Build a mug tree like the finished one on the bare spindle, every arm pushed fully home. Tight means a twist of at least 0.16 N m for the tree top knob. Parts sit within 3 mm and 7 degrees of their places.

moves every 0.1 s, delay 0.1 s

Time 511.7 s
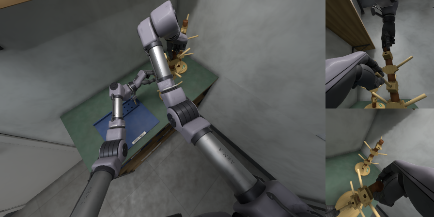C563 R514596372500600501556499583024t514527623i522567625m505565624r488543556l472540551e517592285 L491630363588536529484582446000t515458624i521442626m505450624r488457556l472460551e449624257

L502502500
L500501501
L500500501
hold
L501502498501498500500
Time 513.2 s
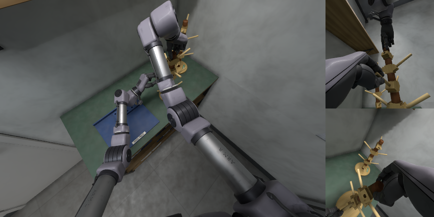C563 R514596372500600501556499583024t515527623i522567625m505565624r488543556l472540551e517592285 L493632362586528542495588452000t515458624i521442626m505449624r488457556l472460551e452630252

L505502501
L504502501
L503503501
L503504500
L503503499
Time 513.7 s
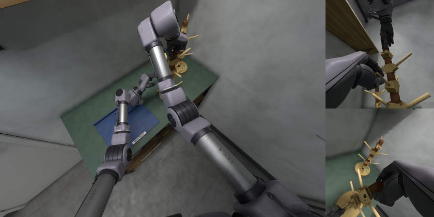C563 R514596372500600501556499583024t515527623i522567625m505565624r488543556l472540551e518592285 L495633363586528542495588452000t515458624i521442626m505449624r488457556l472460551e453629253

L504502498
hold
L503502500
hold
hold
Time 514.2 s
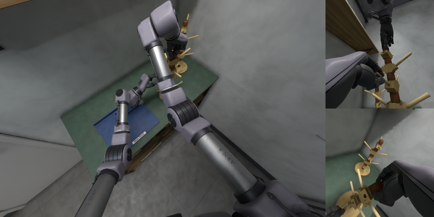C563 R514596372500600501556499583024t515527623i522567625m505565624r488543556l472540551e518592285 L495633363586528542495588452000t515458624i521442626m505449624r488457556l472460551e453629253

hold
L504502499
Rt504527491 L504502498
hold
L504503499
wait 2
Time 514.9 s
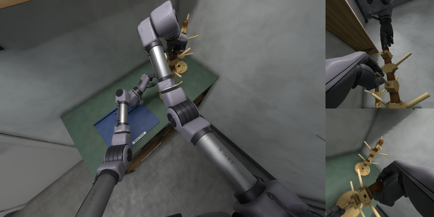C563 R514596372500600501556499583024t514527623i522567625m505565624r488543556l472540551e518592285 L495633362586528542495588452000t515458624i521442626m505449624r488457556l472460551e453629253

L502501498t502490496i499511496m500499501
L500500498t501497499i500504499
L500500498t500501500i500499500m500499500
L498500497
L489495493t500501500m500498500
L479491489500500501500i500500499m500498500
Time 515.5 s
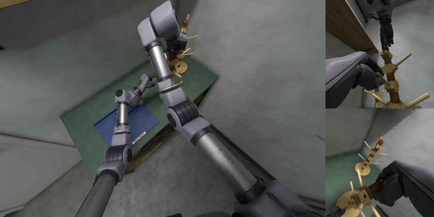C563 R514596372500600501556499583024t514527623i522567625m505565624r488543556l472540551e517592285 L495632362586528542494588452000t515459624i522439626m505449624r488457556l472460551e453630252

L472491487498501507500t500503500i500498500m500496500
L472496487496503513500t500508499i501494499m500490500r500501503l500501502
L472500489494503517500t500511500i501492500m500487501r500502506l500501504
L473505491493502518500i500496499m500490501r500503507l500501504
L475508493492501519500r500501506l500501505
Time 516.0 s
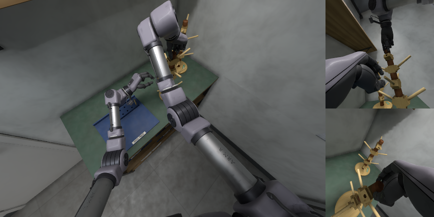C563 R514596372500600501556499583024t514527623i522567625m505565624r488543556l472540551e517592285 L482630357582543538480583449014t515466624i522434625m505439624r488458559l472460553e448634248

L477510494492501519500i500502500r500500504
L478511494492502519500l500501503
L478513493492502520500r500500502l500501502
L480514493493502520500
L481515493493501519500
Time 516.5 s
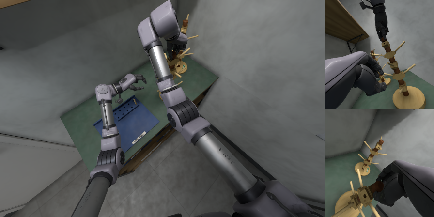C563 R514596372500600501556499583024t514527623i522567625m505565624r488543556l472540551e517592285 L469636354563572528453564439022t515471624i522434625m505434625r489460565l473462558e444632250

L482514494492501519500
L482515494492501519500
L482517493492501519500
L481519493493501519500
L480520492493501520500
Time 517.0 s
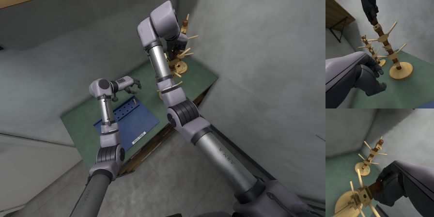C563 R514596372500600501556499583024t514527623i522567625m505565624r488543556l472540551e517592285 L458644350536592516435537434022t515471624i522434625m505434625r489460566l473462559e445628253

L480520492493501519500
L483516492493501516500
L487511494495501512500
L493507495497501507500
hold
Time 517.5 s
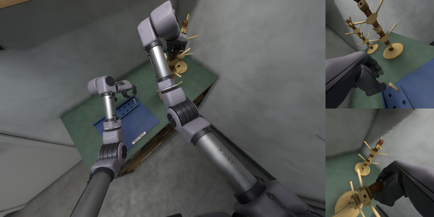C563 R514596372500600501556499583024t514527623i522567625m505565624r488543556l472540551e517592285 L448653347507600505427509432022t515471624i522434625m505434625r489460566l473462559e448626256

hold
hold
L500512496501500500500
L501523494501500501500
L502531492501500501500
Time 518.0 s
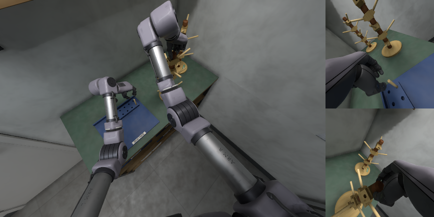C563 R514596372500600501556499583024t514527623i522567625m505565624r488543556l472540551e517592285 L448656346505600505426507433022t515471624i522434625m505434625r489460566l473462559e448627255

L503531494501500501500t500499500i500502500m500501500
L502529497t500496500i500505500m500504500
L501524499
L500514500t500496500i499505500m500504500
Lt500497500i499505500m500504500
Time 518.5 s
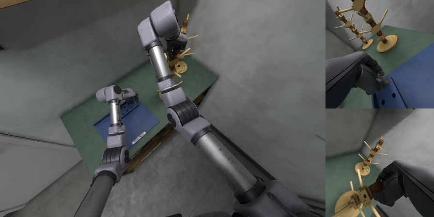C563 R514596372500600501556499583024t514527623i522567625m505565624r488543556l472540551e517592285 L449670345504600506426507433015t515468624i522439625m505438625r489460566l473462559e449631251

Lt500497500i499505500m500504500
Lt500497500i499506499m500504500
Lt500497500i499506499m500504500
Lt500497500i500505500m500504500
Lt500498500m500505500
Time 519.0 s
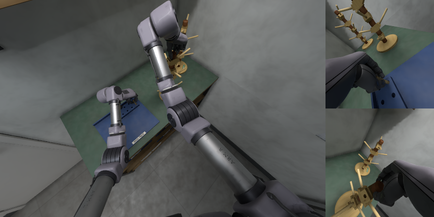C563 R514596372500600501556499583024t514527623i522567625m505565624r488543556l472540551e517592285 L449670345504600506426507433004t515464624i521446625m505443625r489460566l473462559e449631251

Lt501497499i500500499m500501499
L499500498t501490497i500503498m500504498r500500497l500500498
L499492498t502484494i500505497m500506496
L500482498i500506497m500507496r500500497l500500497
L501473498501500500500t501485495i499507498m500509496r500500497
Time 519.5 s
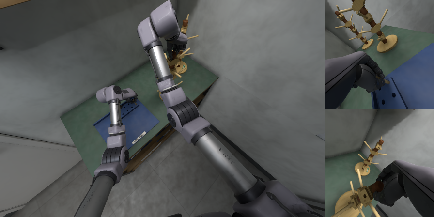C563 R514596372500600501556499583024t514527623i522567625m505565624r488543556l472540551e517592285 L449668345504600506426507433000t516461623i521449624m505444625r489460564l473462557e449631251

L501470499501500498500t501487495i500505498m500510495r500500497l500500498
L504467501503501493500i500504499l500500498
L508462504505502488500m500511495r500500497l500500498
L513460504507503485500t500488496l500499498
L515457504508503483500
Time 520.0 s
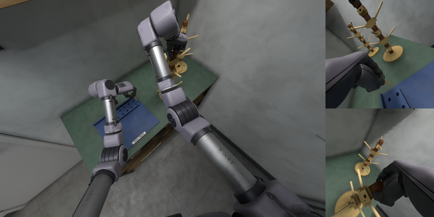C563 R514596372500600501556499583024t514527623i522567625m505565624r488543556l472540551e517592285 L452651346516598512427520435000t516460623i521451624m505443625r489460560l473462554e448629253

L517457505508503482500r500499498l500499498
L519457507508503482500
L521458508509503482500
L522458507509503482500t500487495i500503499m500511494r500499499l500499499
L522459508508503482500
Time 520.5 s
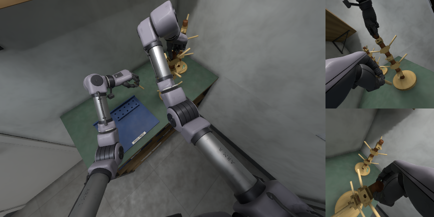C563 R514596372500600501556499583024t514527623i522567625m505565624r488543556l472540551e517592285 L463628350545586524434550444000t515460624i521451624m505443626r488459557l473461552e444627254

L524458509508503481500
L526458510509503481500
L527458510509503482500
L528457510509503483500t500488496i500505498r500499499
L527460508507502485500
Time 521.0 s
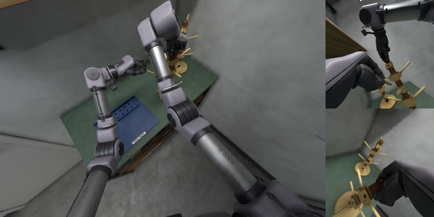C563 R514596372500600501556499583024t514527623i522567625m505565624r488543556l472540551e517592285 L477605356571563532452576457000t515460624i521451624m505443625r488458557l472460551e445623258

L523470507505502488500
L519483506504501491500
L513495504
L510502503t501487495i500503499
hold
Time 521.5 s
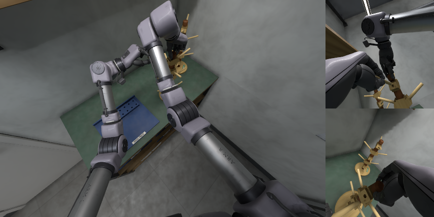C563 R514596372500600501556499583024t514527623i522567625m505565624r488543556l472540551e517592285 L488593360580549535464586464000t514461624i521452624m505444625r488457556l472460551e450619261

hold
hold
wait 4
L506503502499500503500
L511505505498500505500
L513504505498500504500
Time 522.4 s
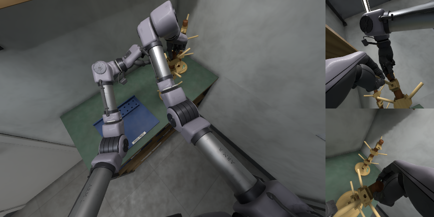C563 R514596372500600501556499583024t514527623i522567625m505565624r488543556l472540551e517592285 L489594361579550535463585463000t514461624i521451624m505444625r488457556l472460551e451618262

L509504503499500502500
L505504501
L502502500
L501500500
hold
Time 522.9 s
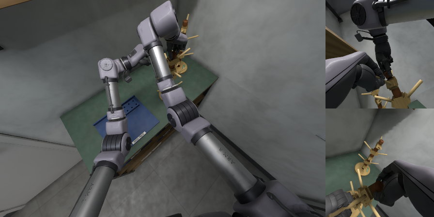C563 R514596372500600501556499583024t514527623i522567625m505565624r488543556l472540551e517592285 L493596363578553534459583462000t514461624i521451624m505444625r488457556l472460551e454616263

L500500500501499500500
L500502499501498499500
L501505497503496496500
L502508493506494494500
L502508493506494494500
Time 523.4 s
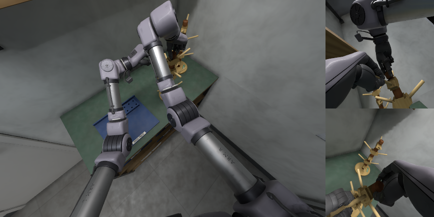C563 R514596372500600501556499583024t514527623i522567625m505565624r488543556l472540551e517592285 L493596363578551537462585463000t514461624i521451624m505444625r488457556l472460551e455618262

L502507494505496495500
L501504497502498497500
hold
hold
hold
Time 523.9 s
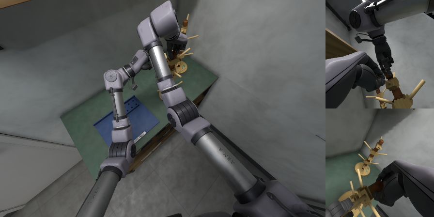C563 R514596372500600501556499583024t514527623i522567625m505565624r488543556l472540551e517592285 L494598361578543545471590467000t515461624i520452624m505444625r488457556l472460551e458624257

hold
L502501500
L504502501
L505502501
L504502501
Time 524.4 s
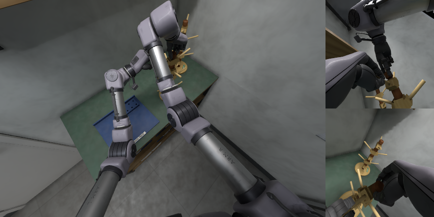C563 R514596372500600501556499583024t514527623i522567625m505565624r488543556l472540551e517592285 L495598362578543545471589466000t515461624i521452624m505444625r488457556l472460551e458624257

L503503500
Rt505526491i499483494m500488495 L503504500
L503503499
L503502499500500500500
hold
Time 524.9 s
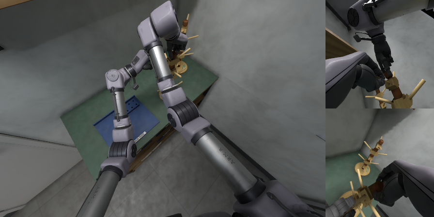C563 R514596372500600501556499583024t514527623i522566625m505565624r488543556l472540551e518592285 L496599362578543545471590467000t515461624i520452624m505444625r488457556l472460551e459624257

hold
hold
R499504499 L501501499t500491497i500502499m500507497
R500499500t504520494i499488496m500491497 L500501498t500497499i500501499m500502499
R500497500t501507499i500496499m500497499 L499500498t500501500i500499500m500499500
R500496500t499500500i500501500m500501500 L498499499
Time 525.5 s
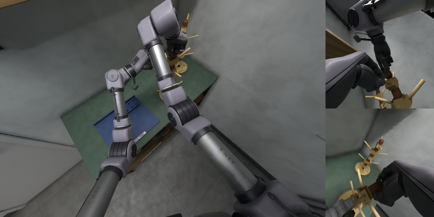C563 R514596372500600500555500583024t515526623i522567625m505565624r488543556l472540551e518591285 L496599362578543546471590467000t515461624i520452623m505443625r488457556l472460551e459624257

Rt499500500 L491495496t500501500i500499501
R500497501t500500499i500501500m500501500 L482492492t500501500i500498500m500500499
L473493488498498501500t500503500i500496500m500497499
R500500500500497500500t501498500i500503500m500503500 L468499486495495502500t500508500i501489501m500492500r500501503l500501503
R500500500500481500500t501494500i501507500m500509500r500499503l500499502 L464510486492492504500t500508500i501485501m500491500r500501505l500502505
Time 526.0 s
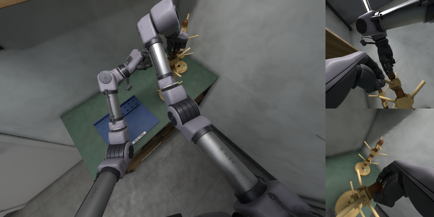C563 R514595372500600500555500583029t514524623i522569625m505567625r488543556l472540551e518590286 L487596358577544546470589464005t515464624i521449624m505440624r488457556l472460551e455626256

R500501499500464500500t501493501m500509500r500498506l500499504 L463520487491490504500i501488501m500495501r500501505l501502506
R501501499500454500500t501495501r500497507l500499504 L464528489490489505500r500501505
R501501499500453500500t500498501r500498506l500499505 L467532490489489505500r500501505l500500503
R501499500500452500500r500499504l500499504 L469535491489489505500m500501500r500501504l500500502
R500499500500452500500t500501500m500500501r500500503l500499504 L471535492490489505500i500499500r500501503
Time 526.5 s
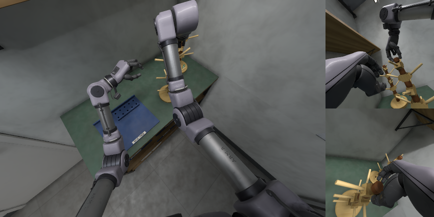C563 R514595372501600500491500600043t515517624i523575625m505576625r489540564l473538556e523597286 L468608353564558550472578444022t515472624i522435625m505434625r489459564l473462558e449634247

R500500500500453501500 L477528494493492504500
R501500500500455501500r500500501 L483520495495494503500
R501499500500471501500 L491511498
R501500499499488501500
hold
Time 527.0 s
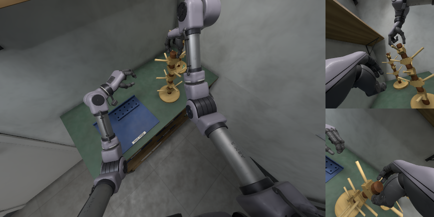C563 R514595372500600501431500572043t515518624i523575625m505576626r489540566l473538559e536594292 L459620350555566551475571434022t515472624i522434625m505434625r489460566l473462559e446639241

R500500500
L501500500499500500500
hold
L500500500500500500500
hold
Rt500502500i500499501m500498500 L500500500
R499501501t500505500i500496501m500494500
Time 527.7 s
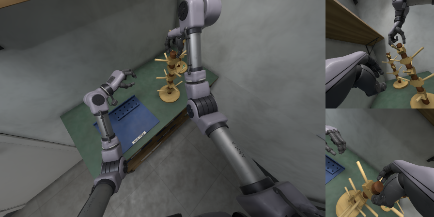C563 R514595372500600500430500572043t515518624i523575625m505576626r489540566l473538559e536594293 L459620350555566551475571434022t515472624i522434625m505434625r489460566l473462559e446639241

hold
Rt500504500i499494500m500494500
Rt500504500i499493500m500494500
Rt500504500i499493500m500494500
Rt500504500i499494500m500499500
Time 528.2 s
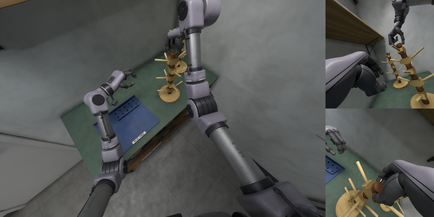C563 R514595372500600500430500572030t515523624i522569626m505569626r489540566l473538559e536594293 L459620350555566551475571434022t515472624i522434625m505434625r489460566l473462559e447639241

Rt500501500i500497499m500498499
Rt501512497i499493498m500493497r500500499l500500499
Rt502523493i499487496m500487495r500500497l500500497
Rt502522493i499488496
Rt502522494i499487496r500500497
Rt502522493i499487496m500488495r500500497l500500498
Rl500500498
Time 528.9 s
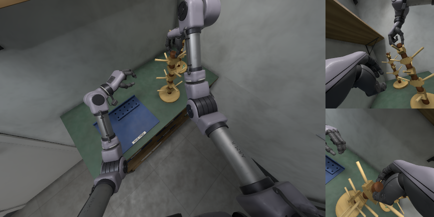C563 R514595372500600500430500572025t515526624i522566626m505566625r489540563l473538557e536594292 L459620350555566551475571434022t515472624i522434625m505434625r489460566l473462559e447639241

Rt502523493i499486496r500500497l500500498
Rt502524492m500487495r500501497l500500498
R500497501l500501498
R500495501500501499500t502525492i499485496r500501497l500501498
R499493501500504500500t502527491i499484495m500486495r500501498l500501498
